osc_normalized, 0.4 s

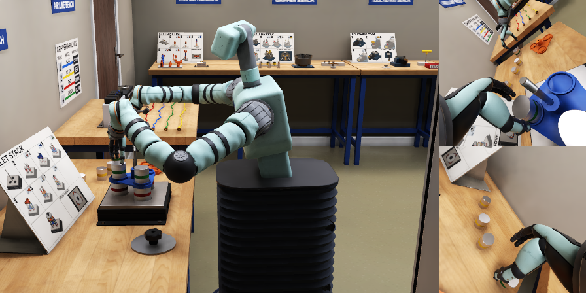R 589 -254 134, 0 0 -100, 96 27 0, 60, tips 13 3 105, 18 76 106, 3 76 106. L 529 159 182, 0 0 -100, -47 88 0, 54, tips 12 -5 105, 18 -72 105, 3 -71 105. Base. Camera 225 1800 707, -2 -96 -28, -100 2 0

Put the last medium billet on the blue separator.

[0.197, -0.369, -0.080, 0.010, 0.002, -0.050, -0.51, 0.000, 0.000, 0.000, 0.000, 0.000, 0.000, 0.000, 0.000, 0.000, -0.151, 0.443, 0.090, 0.001, -0.006, 0.043, -0.46, 0.000, 0.000, 0.000, 0.000, 0.000, 0.000, 0.000, 0.000, 0.000, 0.000, 0.000, 0.000]
